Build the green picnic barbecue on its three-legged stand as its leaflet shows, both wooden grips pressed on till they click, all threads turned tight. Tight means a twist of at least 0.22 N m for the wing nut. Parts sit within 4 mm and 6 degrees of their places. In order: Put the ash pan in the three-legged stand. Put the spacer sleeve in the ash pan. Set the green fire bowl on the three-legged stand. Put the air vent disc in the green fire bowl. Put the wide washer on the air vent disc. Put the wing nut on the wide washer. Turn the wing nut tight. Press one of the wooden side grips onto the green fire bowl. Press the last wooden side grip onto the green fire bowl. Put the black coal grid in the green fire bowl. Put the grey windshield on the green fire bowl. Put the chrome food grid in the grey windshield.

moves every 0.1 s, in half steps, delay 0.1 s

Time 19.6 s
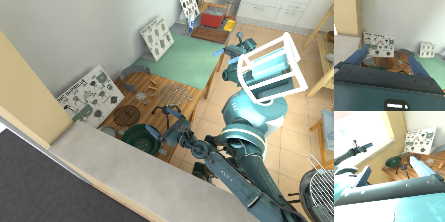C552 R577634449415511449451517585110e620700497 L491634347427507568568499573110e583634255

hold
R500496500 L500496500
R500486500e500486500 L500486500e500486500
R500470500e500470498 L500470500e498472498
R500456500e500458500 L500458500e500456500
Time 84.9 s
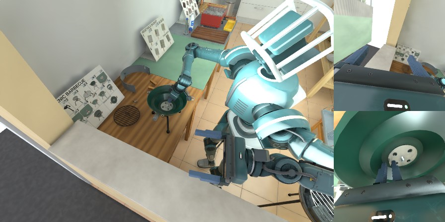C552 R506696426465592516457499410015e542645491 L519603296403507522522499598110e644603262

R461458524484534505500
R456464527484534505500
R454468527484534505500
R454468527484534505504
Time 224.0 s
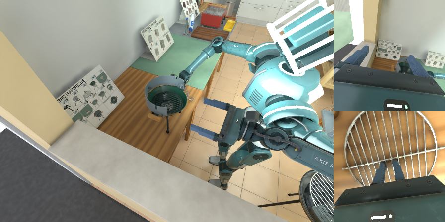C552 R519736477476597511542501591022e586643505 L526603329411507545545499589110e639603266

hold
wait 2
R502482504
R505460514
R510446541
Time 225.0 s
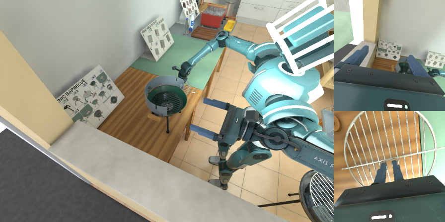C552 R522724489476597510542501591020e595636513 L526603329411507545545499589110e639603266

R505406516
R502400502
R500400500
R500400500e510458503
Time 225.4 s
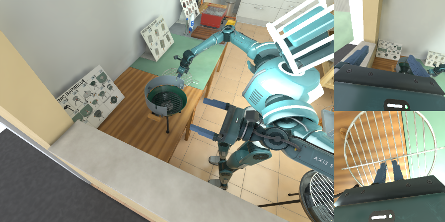C552 R524705494476597511542500591020e602629517 L526603329411507545545499589110e639603265

R500400498500502500500e506462500
R500400498e508466500
R500400498
R500400498
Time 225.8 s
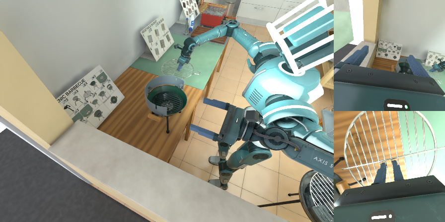C552 R524684494477597511543500590020e605621518 L526603329411507545545499589110e639603265

R498402494
R495404482
R492412463
R486432439
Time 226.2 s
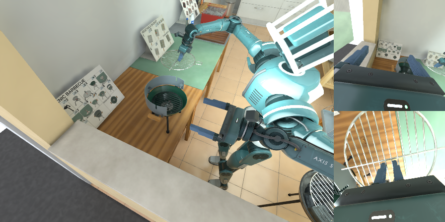C552 R523664492477597511543500590020e605615517 L526603329411507545545499589110e639604265

R481456421e456466465
R477482408e450472461
R478498406e448480459
R478508404
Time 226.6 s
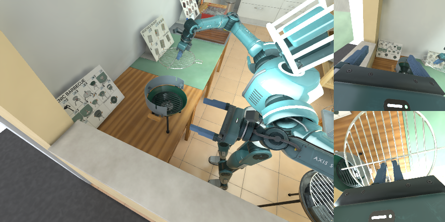C552 R520654477477597511543500590020e596608510 L526603329411507545545499589110e639603266

R478510404
R478510404
R478510404500502500500
R478510404
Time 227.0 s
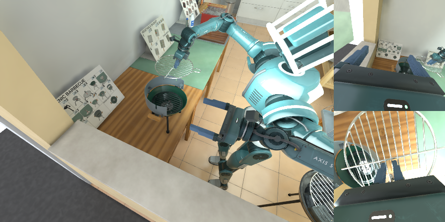C552 R515656457477597511543499590020e585606500 L526603329411507545545499589110e639603265

R478510404
R478510404
R478510404e458496427
R478510406e463496424
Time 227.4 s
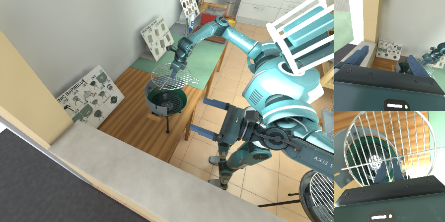C552 R511659437478597512544499590020e574606486 L526603329411507545545499589110e639603265

R479510411
R484508427
R489504447
R496500474
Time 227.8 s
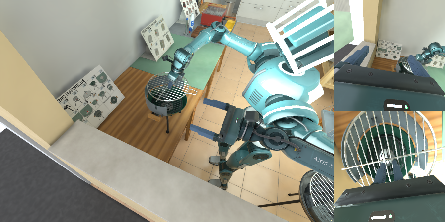C552 R506661418478597512544499590020e567606470 L526603329411507545545499589110e639604265

R499498490
R500498500
hold
hold
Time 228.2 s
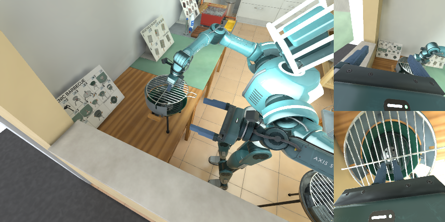C552 R506661415477597512544499590020e566607467 L526603329411507545545499589110e639603265

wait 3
R500504502500500502500
R500510504
R500512504500500502500
R500510502
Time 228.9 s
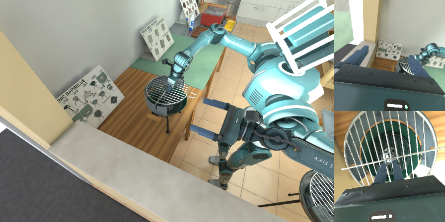C552 R506663415477597511544500590020e566607468 L526603329411507545545499589110e639603265

R500512500
R500516500
R500518500
R502516500
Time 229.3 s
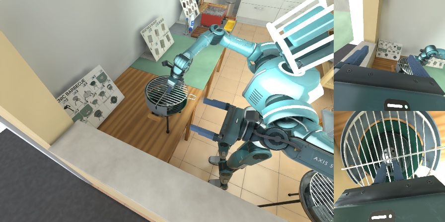C552 R506666415476596511544500590020e565609468 L526603329411507545545499589110e639603265

R502508500
hold
hold
R500508500
R500518500
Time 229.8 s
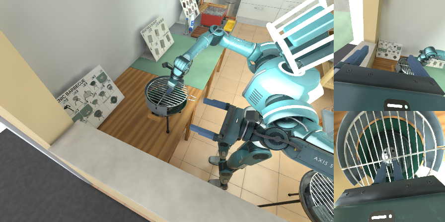C552 R506668416476596511544500590020e565610469 L526603329411507545545499589110e639603265

R500524500
R500520500
R500512500
R500504500500500500510
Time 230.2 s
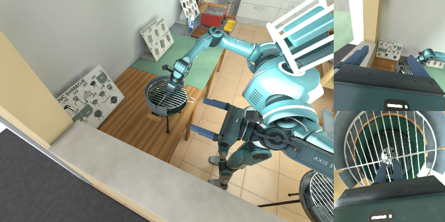C552 R506673416476596511544500590020e565612469 L526603329411507545545499589110e639603265

R500500500500500500504
hold
hold
hold
